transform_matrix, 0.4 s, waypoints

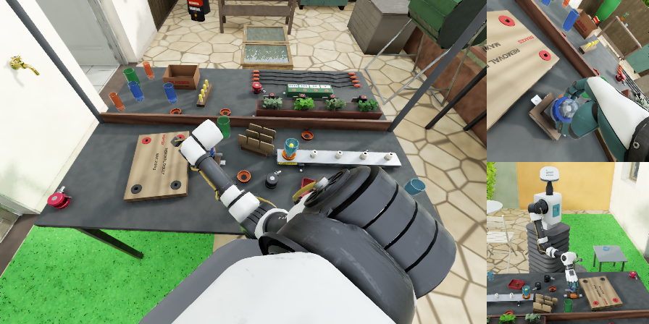R 528 -302 884, 0 1 -100, 88 -48 -1, 46, tips 15 16 124, 24 78 125, 6 78 125, -10 41 57, -21 40 52. Base. Head -43 54. Camera 46 -53 1530, 43 -40 -81, -68 -73 0
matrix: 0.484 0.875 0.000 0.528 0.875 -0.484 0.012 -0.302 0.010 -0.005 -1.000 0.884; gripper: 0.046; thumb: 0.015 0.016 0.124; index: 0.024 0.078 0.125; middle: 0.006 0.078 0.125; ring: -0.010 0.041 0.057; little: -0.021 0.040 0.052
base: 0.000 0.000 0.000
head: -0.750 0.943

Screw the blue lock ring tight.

matrix: 0.983 0.181 -0.001 0.528 0.181 -0.983 0.004 -0.303 0.000 -0.004 -1.000 0.883; gripper: 0.031; thumb: 0.015 0.033 0.122; index: 0.023 0.069 0.124; middle: 0.006 0.069 0.123; ring: -0.010 0.042 0.056; little: -0.021 0.042 0.051
